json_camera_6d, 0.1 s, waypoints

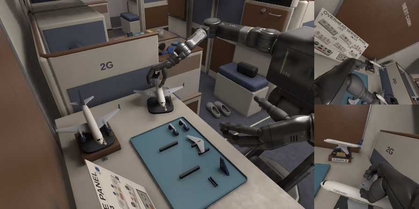R -7 -104 1066, -20 95 23, -97 -17 -15, 33, tips 16 24 123, 24 72 125, 7 72 126, -10 40 66, -21 39 59. L 208 21 501, -47 -38 80, 79 -59 18, 96, tips 15 12 123, 21 -106 124, 4 -106 125, -13 -107 122, -28 -104 102. Base. Camera 694, -3 -80 -60
{"right": {"position": [-0.007, -0.104, 1.066], "rotation": [0.108, 0.251, -0.962, -0.974, -0.169, -0.153], "gripper": 0.033, "thumb": [0.016, 0.024, 0.123], "index": [0.024, 0.072, 0.125], "middle": [0.007, 0.072, 0.126], "ring": [-0.010, 0.040, 0.066], "little": [-0.021, 0.039, 0.059]}, "left": {"position": [0.208, 0.021, 0.501], "rotation": [-0.401, -0.713, -0.575, 0.786, -0.590, 0.182], "gripper": 0.096, "thumb": [0.015, 0.012, 0.123], "index": [0.021, -0.106, 0.124], "middle": [0.004, -0.106, 0.125], "ring": [-0.013, -0.107, 0.122], "little": [-0.028, -0.104, 0.102]}, "base": [0.000, 0.000, 0.000]}

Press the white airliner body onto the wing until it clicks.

{"right": {"position": [-0.007, -0.091, 1.075], "rotation": [0.104, 0.257, -0.961, -0.975, -0.167, -0.150], "gripper": 0.040, "thumb": [0.013, 0.017, 0.125], "index": [0.024, 0.073, 0.126], "middle": [0.007, 0.073, 0.126], "ring": [-0.010, 0.040, 0.065], "little": [-0.022, 0.039, 0.059]}, "left": {"position": [0.207, 0.021, 0.500], "rotation": [-0.402, -0.712, -0.576, 0.785, -0.591, 0.183], "gripper": 0.096, "thumb": [0.015, 0.012, 0.123], "index": [0.021, -0.106, 0.124], "middle": [0.004, -0.106, 0.125], "ring": [-0.013, -0.107, 0.122], "little": [-0.028, -0.104, 0.102]}, "base": [0.000, 0.000, 0.000]}
